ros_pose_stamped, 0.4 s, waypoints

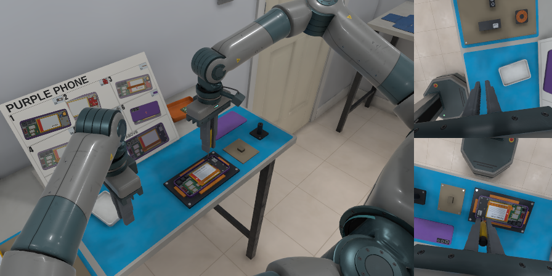R 558 58 928, 0 0 -100, -7 100 0, 14. L 513 372 940, 0 0 -100, 100 -2 0, 13. Base. Camera 83 537 1545, 53 -53 -66, -70 -71 0
right_pose: {position: {x: 0.5579, y: 0.0576, z: 0.9279}, orientation: {x: -0.034, y: 0.999, z: 0.001, w: 0.001}}
right_gripper: {position: 0.0141}
left_pose: {position: {x: 0.5128, y: 0.3719, z: 0.9401}, orientation: {x: 0.715, y: 0.699, z: 0.001, w: 0.000}}
left_gripper: {position: 0.0127}
base: {forward: 0.0000, left: 0.0000, turn_left: 0.000}

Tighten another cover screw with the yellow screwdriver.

right_pose: {position: {x: 0.5584, y: 0.0581, z: 0.9219}, orientation: {x: 0.494, y: 0.870, z: 0.001, w: 0.000}}
right_gripper: {position: 0.0001}
left_pose: {position: {x: 0.5134, y: 0.3722, z: 0.9397}, orientation: {x: 0.715, y: 0.699, z: 0.000, w: 0.000}}
base: {forward: 0.0000, left: -0.0001, turn_left: 0.000}
